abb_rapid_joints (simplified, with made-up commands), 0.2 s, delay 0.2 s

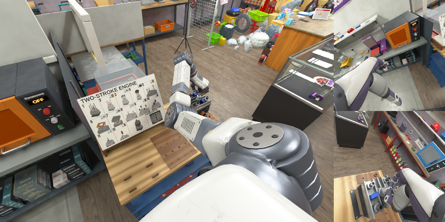R joints 50 16 49 58 -66 -106 91, 445 -638 272, -1 0 -100, -88 -48 1, 0, tips 18 37 106, 18 57 108, 6 45 63, -10 42 56, -22 42 51. L joints -11 65 51 118 83 -95 15, 395 466 514, 0 -17 -98, -100 -1 0, 96, tips 15 12 123, 21 -106 124, 4 -106 125, -13 -107 122, -28 -104 102. Torso joints 913. Base. Head -44 47. Camera 107 -56 825, 49 -48 -73, -70 -72 0
T_ROB_R: MoveAbsJ [49.6,16.2,48.5,58.0,-66.0,-106.1,90.6], v10, fine, tool0;
T_ROB_R: g_MoveTo 0.0;
T_ROB_R: Set_thumb [18.0,36.7,106.3];
T_ROB_R: Set_index [18.4,57.2,108.4];
T_ROB_R: Set_middle [6.5,44.6,62.8];
T_ROB_R: Set_ring [-9.9,42.2,56.2];
T_ROB_R: Set_little [-21.8,41.7,50.7];
T_ROB_L: MoveAbsJ [-11.5,65.2,50.6,118.0,83.1,-95.4,15.2], v10, fine, tool0;
T_ROB_L: g_MoveTo 96.0;
T_ROB_L: Set_thumb [15.0,12.0,123.1];
T_ROB_L: Set_index [21.1,-105.6,124.2];
T_ROB_L: Set_middle [4.0,-106.2,125.3];
T_ROB_L: Set_ring [-12.6,-106.9,121.5];
T_ROB_L: Set_little [-28.2,-104.4,102.2];
Set_torso [913.2];
Set_base [0.0,0.0,0.0];
Set_head [-44.1,46.9];

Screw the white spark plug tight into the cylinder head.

T_ROB_R: MoveAbsJ [39.6,12.0,45.7,76.1,-56.3,-95.7,61.6], v400, fine, tool0;
T_ROB_R: g_MoveTo 8.5;
T_ROB_R: Set_thumb [17.9,30.2,106.5];
T_ROB_R: Set_index [17.2,64.1,107.7];
T_ROB_R: Set_middle [6.5,43.6,67.3];
T_ROB_R: Set_ring [-9.9,40.2,58.7];
T_ROB_R: Set_little [-21.3,39.7,52.7];
T_ROB_L: MoveAbsJ [-11.5,65.2,50.7,118.1,83.1,-95.5,15.2], v10, fine, tool0;
Set_base [0.0,-0.1,0.0];
